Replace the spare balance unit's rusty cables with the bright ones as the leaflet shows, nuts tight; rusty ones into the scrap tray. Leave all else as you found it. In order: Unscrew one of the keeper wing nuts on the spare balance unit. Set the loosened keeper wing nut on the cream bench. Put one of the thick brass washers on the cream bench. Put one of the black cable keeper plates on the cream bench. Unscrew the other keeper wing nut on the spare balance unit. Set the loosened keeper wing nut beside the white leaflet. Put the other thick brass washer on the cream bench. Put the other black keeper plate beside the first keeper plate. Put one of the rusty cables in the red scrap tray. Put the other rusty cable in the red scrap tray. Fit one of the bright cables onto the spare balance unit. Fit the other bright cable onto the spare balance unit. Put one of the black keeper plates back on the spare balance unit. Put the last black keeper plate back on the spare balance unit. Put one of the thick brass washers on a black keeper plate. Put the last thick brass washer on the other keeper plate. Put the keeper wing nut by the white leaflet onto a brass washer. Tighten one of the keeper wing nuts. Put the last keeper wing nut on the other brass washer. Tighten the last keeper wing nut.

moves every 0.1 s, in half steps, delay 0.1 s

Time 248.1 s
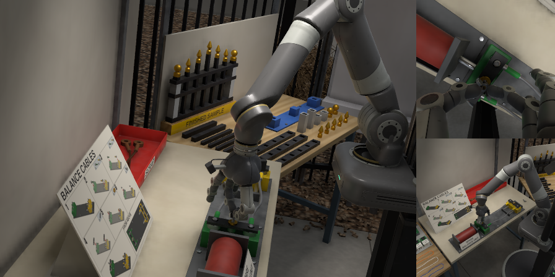C522 R545696621499600500464499593009t500480659i530595676m500513661r470595676e597560673

R500506500
R500506500
R500506500
R500504500
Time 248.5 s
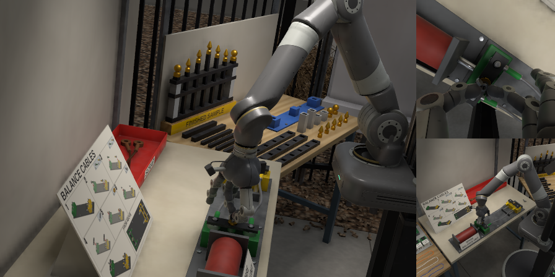C522 R545697621499600500464499593009t500480659i530595676m500513661r470595676e596561673

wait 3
Rt500505497m500491495
Rt500500499m500499500
Rt500498500m500501500
Rt500497500m500503500
Rt500495500m500505500
R500502500t500492500i500509496m500510500r500508496
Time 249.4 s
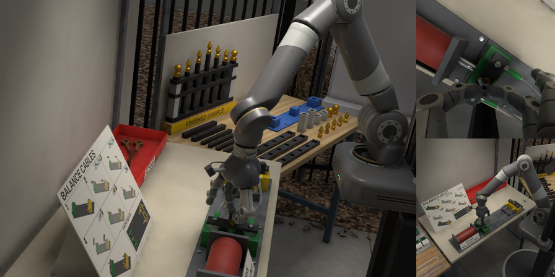C522 R545698621499600500464499593012t500479658i530595676m500514661r470595676e596561673

Rt500486500i500516492m500517500r500517491
Rt500484505i500521488m500523507r500517490
Rt500480515i500519487m500524517r500516489
Rt500484516i500514490m500517515r500513490
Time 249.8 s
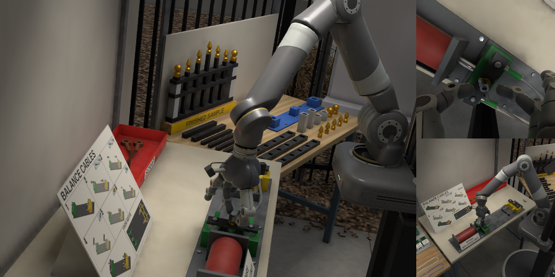C522 R545698621499600500464499593038t500468659i530609669m500529662r470609669e596561673

Ri500509493m500510510r500511491
Ri500505496m500503503r500507494
Rr500504497
Ri500502498
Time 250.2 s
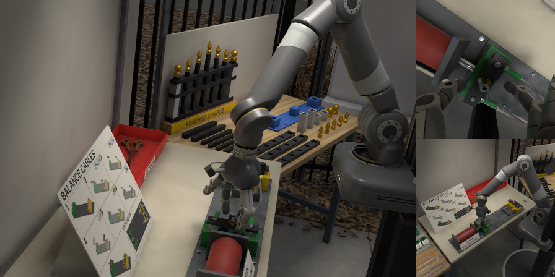C522 R545698621499600500464499593074t500450676i530623659m500548678r470623658e596561673

Rt500500499
Ri500503497
hold
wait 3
R500492500
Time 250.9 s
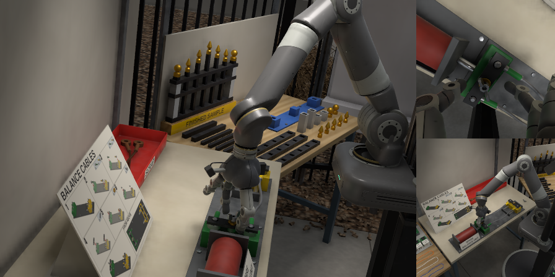C522 R545698621499600500464499593074t500450676i530622659m500548678r470625657e596561673

R500482500
R503470500499490499500
R507464501499472499500
R511464502497450497500
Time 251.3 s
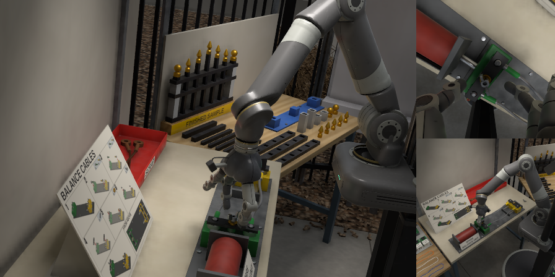C522 R546693621499600500458500591074t500450676i530622659m500548678r470624657e598559674

R518470500496428496500
R523482501495416493500e498498533
R523494501497410492500e482508532
R523500501497406492500
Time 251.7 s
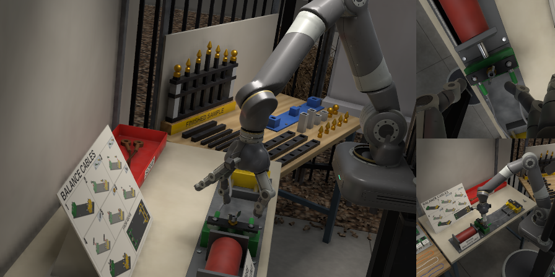C522 R550687621503600497415504553074t500450675i530622659m500548678r470624657e601557680

R524502497498404490500
R524500497501408490500
R520500499502416491500
R517500499501432493500
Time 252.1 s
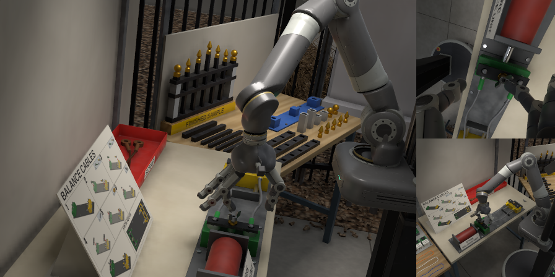C522 R556688621510599502402511484074t500450675i530622659m500548678r470624657e596560684

R513502501501452496500e482512505
R507506501501472499500
R503510500501488499500
R501510499
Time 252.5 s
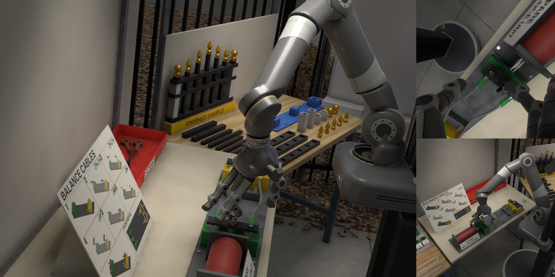C522 R558688621512599506412513454074t500450675i530622659m500548678r470624657e593562685

R500512500
R500512500
R500510500
R500506500
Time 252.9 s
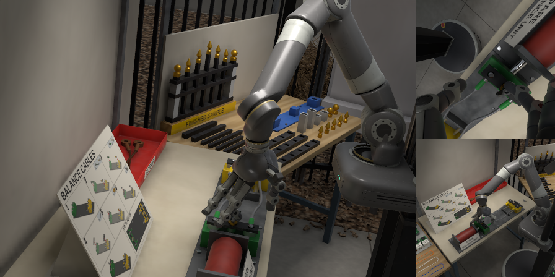C522 R558691621512599507413514453074t500450675i530622659m500548678r470624657e591564684

hold
hold
R484500497
R469500496
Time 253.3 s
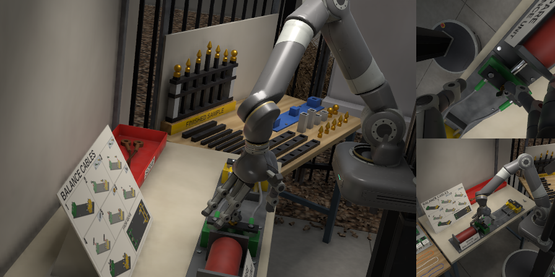C522 R558692621512599507413514453074t500450675i530622659m500548678r470624657e590564684

R465500509
R470500524
R481500539
R496500544
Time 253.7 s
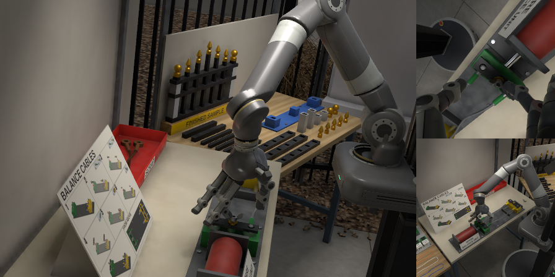C522 R551692624512599507413514452073t500450675i530622659m500547678r470624657e588566685

R514500542
R526500534500502500500
R537500519
R540500503m500495499
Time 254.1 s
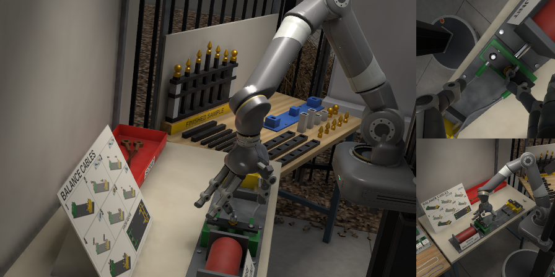C522 R553692631512599506413513453078t500450675i530622659m500551678r470624657e592563689

R536500486
R528500471m500494499
R516500461m500495500e488508487
R502500456m500496500
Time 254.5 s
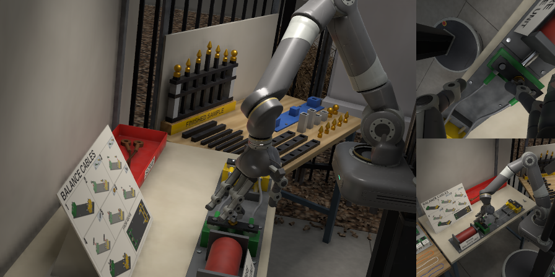C522 R561692628512599507412514454073t500450675i530622659m500547677r470624657e596560687

R486502458
R474502466m500502501
R463502481m500505501
R459502498m500507501
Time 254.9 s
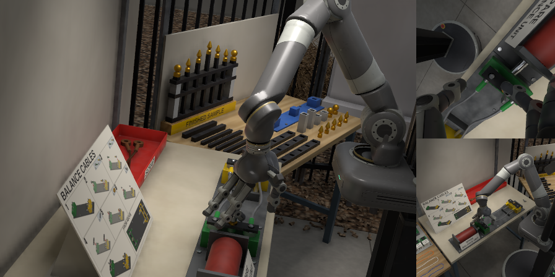C522 R558692620512599507413514453067t500450676i530622659m500541677r470624657e591564684

R463502515m500508501
R471500530m500508501
R485500541m500507500
R498500544m500505500
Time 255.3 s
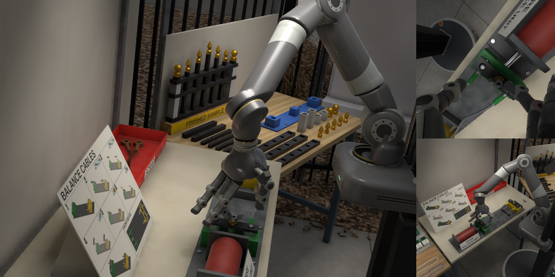C522 R551692623512599506413514453073t500450676i530622659m500547678r470624657e588566685

R515500540
R527500530m500498500
R536500516m500496500e520486510
R538500502m500493500
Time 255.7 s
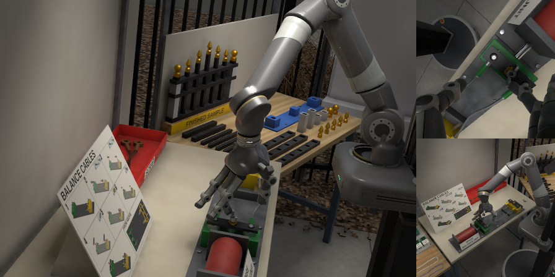C522 R553692631512599506413513453081t500450676i530622659m500555678r470624657e593563689

R535500485m500492500
R529500470m500491499
R516500458m500491499
R501500453
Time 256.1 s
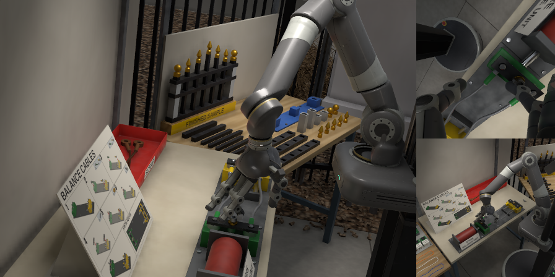C522 R561692628512599507412514454074t500450675i530622659m500547678r470624657e595561688

R483502459m500498500
R471502466m500502501
R464502484m500505501
R460502500m500507501
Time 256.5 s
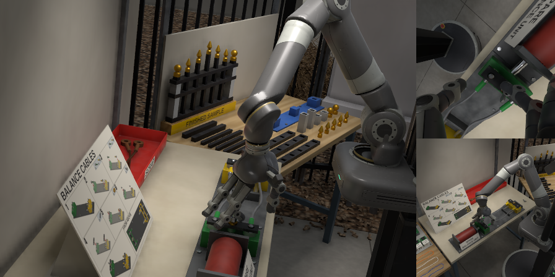C522 R558692621512599507412514454066t500450676i530622659m500540677r470624657e591564684

R464500516m500508501
R471500530m500509501
R485500541m500508501
R501500544
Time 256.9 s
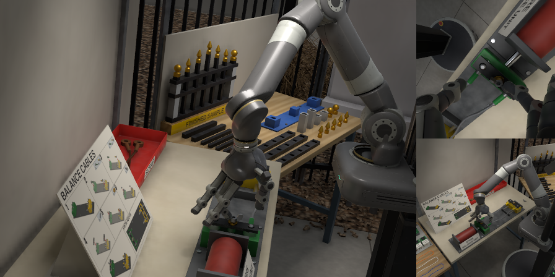C522 R551692624512599506413514453075t500450676i530622659m500548678r470624657e588566685

R517500539e518488522
R527500530
R535500515m500496499
R540500498m500494499
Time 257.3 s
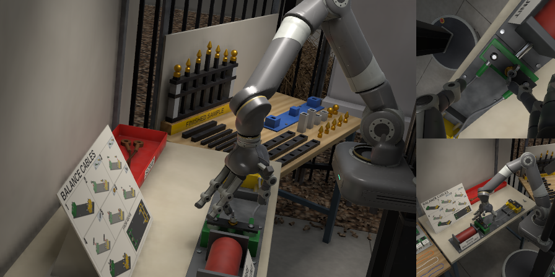C522 R555692632512599506413513453081t500450676i530622659m500555679r470624657e592563690

R534500482m500492499
R527500470m500491499
R515500459m500491500
R500500455
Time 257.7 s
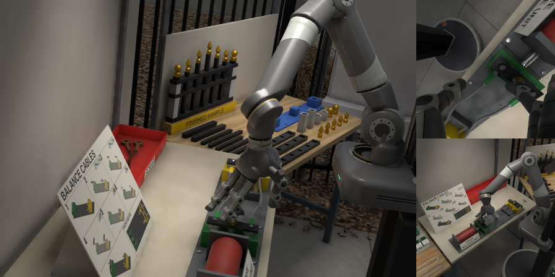C522 R561692629512599507412514454076t500450675i530622659m500550678r470624657e595561688

R483502459
R470502468m500502500
R462502485m500505500
R459502501m500507501
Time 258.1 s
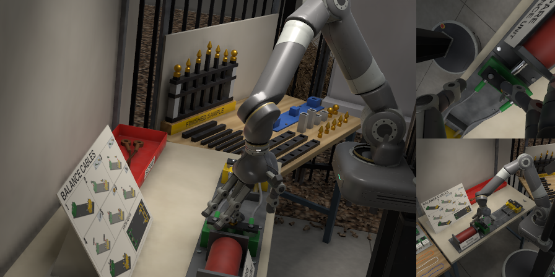C522 R557692620512599507413514453066t500450676i530622659m500540677r470624657e590564683

R466502518m500509501
R473502530m500509501
R488500540m500508500e504498525
R503500545m500505500
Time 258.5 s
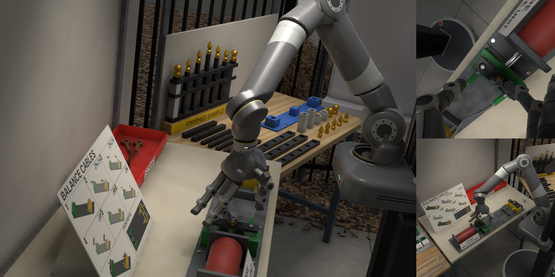C522 R551693625512599506413514453075t500450676i530622659m500549678r470624657e588566685

R518500540
R529500528m500498500
R535500512m500495500
R540500498m500493500
